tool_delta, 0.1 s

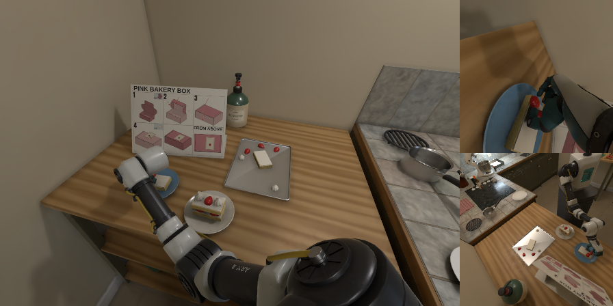R -305 558 506, 4 91 42, -98 -3 18, 16, tips 17 25 106, 17 68 108, 7 44 73, -10 41 64, -21 39 59. Base. Head -45 37. Camera 1446, 2 63 77, 100 -3 0

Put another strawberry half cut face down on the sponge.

R500500500500500500501t500500500i500501500m500500501r500499502l500500500 B500500500 E500500
